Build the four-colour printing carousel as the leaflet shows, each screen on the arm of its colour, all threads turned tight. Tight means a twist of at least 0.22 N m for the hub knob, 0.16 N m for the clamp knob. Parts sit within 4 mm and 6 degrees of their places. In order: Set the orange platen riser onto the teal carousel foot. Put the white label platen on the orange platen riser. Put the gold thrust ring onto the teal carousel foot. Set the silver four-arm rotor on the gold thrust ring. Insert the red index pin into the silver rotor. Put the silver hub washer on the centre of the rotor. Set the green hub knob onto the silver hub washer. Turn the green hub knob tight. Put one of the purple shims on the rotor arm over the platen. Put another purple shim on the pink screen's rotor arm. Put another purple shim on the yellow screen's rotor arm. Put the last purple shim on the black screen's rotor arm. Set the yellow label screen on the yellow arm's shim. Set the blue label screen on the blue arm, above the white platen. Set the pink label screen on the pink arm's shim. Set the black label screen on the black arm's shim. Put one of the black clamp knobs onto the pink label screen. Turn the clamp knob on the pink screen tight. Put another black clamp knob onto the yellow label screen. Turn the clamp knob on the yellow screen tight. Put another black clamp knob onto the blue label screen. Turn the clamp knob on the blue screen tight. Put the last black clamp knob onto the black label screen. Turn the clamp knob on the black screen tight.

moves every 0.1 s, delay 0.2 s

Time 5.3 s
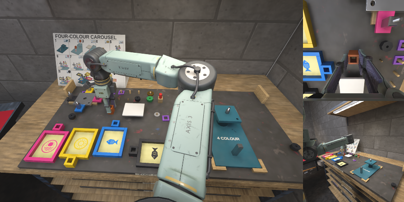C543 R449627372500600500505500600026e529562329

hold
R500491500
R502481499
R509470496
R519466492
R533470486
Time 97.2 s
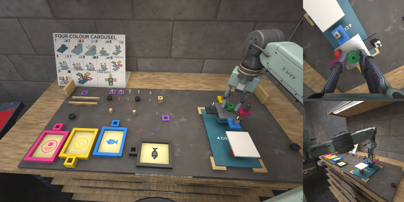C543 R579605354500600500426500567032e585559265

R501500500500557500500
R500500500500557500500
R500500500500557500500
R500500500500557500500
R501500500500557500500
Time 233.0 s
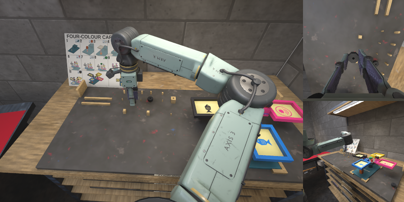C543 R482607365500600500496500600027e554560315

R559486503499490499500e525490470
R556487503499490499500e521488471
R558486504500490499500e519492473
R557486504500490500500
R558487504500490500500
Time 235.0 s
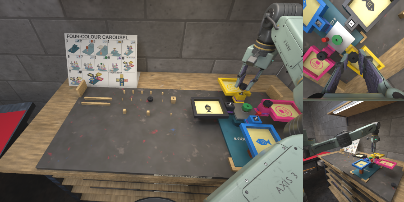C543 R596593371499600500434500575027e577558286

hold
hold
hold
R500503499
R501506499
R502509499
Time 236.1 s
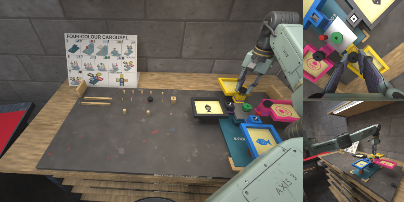C543 R597598371500600500433500575027e578560286

hold
hold
R499503500501523500500
R499503500501546500500
R500503500501556501500
R500503500500559501500
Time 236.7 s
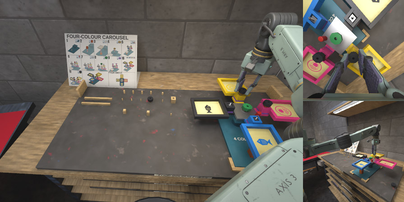C543 R596599371501600500442501581027e578560286

R500503500500558500500
R500503500501559500500
R500503500501558500500
R500503500500559500500
R500503500500559500500
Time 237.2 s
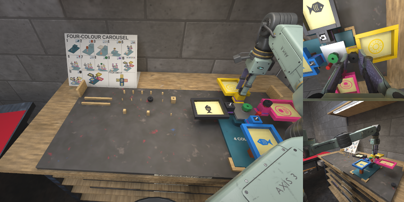C543 R596599371500600500537500593027e578559286

R500503500501558500500
R500502500501558500500
R500503500500558500500
R500503500500559500500
R500502500500558500500
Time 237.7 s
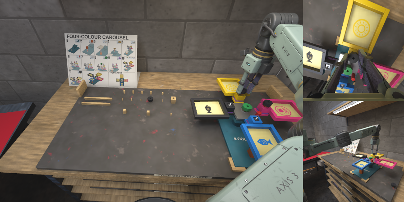C543 R596599371500600500599500517027e578557285

R500502500500558500500
R500502500500558500500
R500502500500560500500
R500502500500559500500
R500502500500559500500
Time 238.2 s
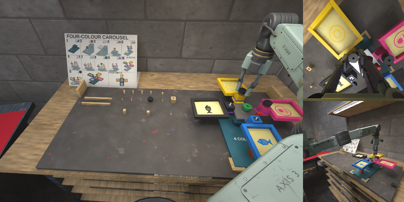C543 R596599371500600500565500424027e577555285

R500502500500558500500
R500502500500559500500
R500502500500559500500
R500502500500560500500
R500502500500559500500
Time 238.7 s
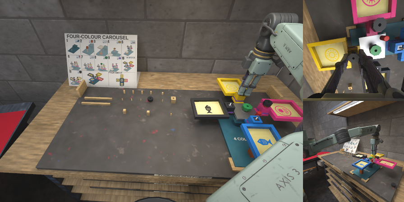C543 R596599371500600500470500405027e576552284

R500502500500558500500
R500502500500555500500
R500502500500535500500
R500502500500515500500
hold
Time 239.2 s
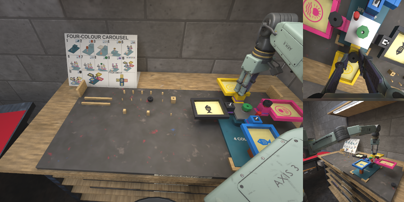C543 R596599371500600500403500476027e575549284

hold
R500502500500498500510
R500502500500493500508
R500502500500474501500
R500500500500455501500
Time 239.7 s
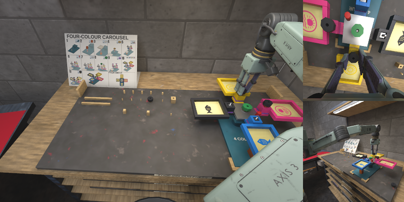C543 R596599371500600500401500487028e575548284

R500499500500443500500
R500500500500442500500
R500500500500440500500
R500500500500441500500
R500500500500440500500
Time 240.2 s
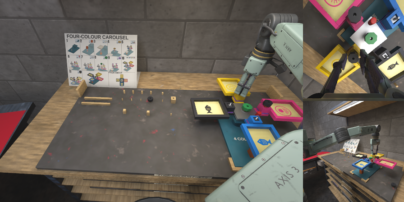C543 R596599371500600500436500423035e576551284

R500501500500441500500
R500500501500441500500
R500500500500441500500
R500500500500440500500
R500500500500442500500
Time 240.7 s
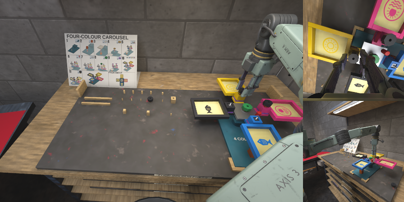C543 R596599371500600500534500406035e577554284

R500500500500441500500
R500500500500441500500
R500500500500441500500
R500500500500440500500
R500501500500441500500
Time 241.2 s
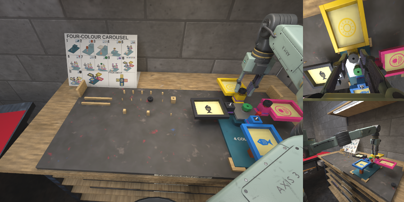C543 R596599371500600500598500482035e578556284

R500500500500441500500
R500500500500440500500
R500500500499440500500
R500500500499441500500
R499500500500441500500
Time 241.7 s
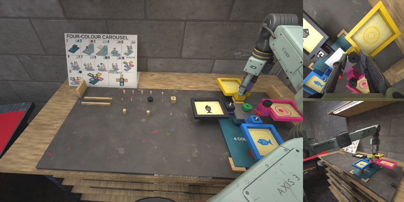C543 R596599371500600500564499576035e578558285

R500500500500442500500
R500500500500441500500
R500500501500441500500
R500500500500444500465
R500500500500463500500
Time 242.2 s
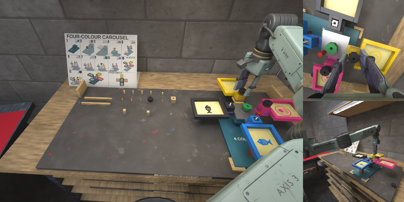C543 R596599371500600500466500594035e578560285

R500500500500487500500
R500500501500519500500
R500500501500544500500
R500500500500557500500
R500500500500560500500
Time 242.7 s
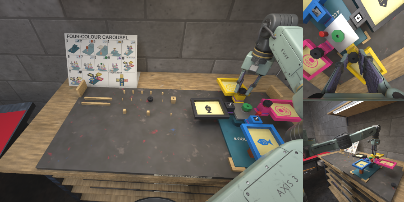C543 R596599371500600500429500570027e578561285

R500500500500559500500
R500500500500560500500
R500500500500560500500
R500500500500559500500
R500500500500560500500
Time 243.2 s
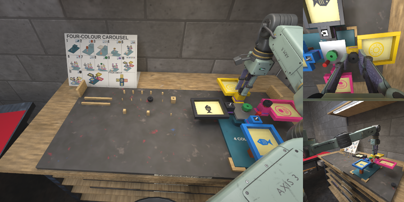C543 R596599371500600500524500597027e578559285

R500500500500560500500e500500501
R500500500500559500500
R500500500500558500500
R500500500500559500500
R500500500500559500500
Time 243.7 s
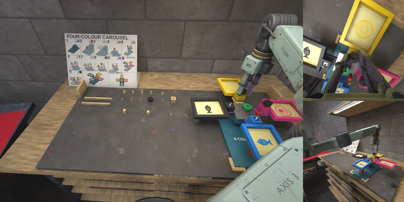C543 R596599371500600500596500528027e578558285

R500500500500560500500
R500500500500560500500
R500500500500559500500
R500500500500559500500
R500500500500560500500
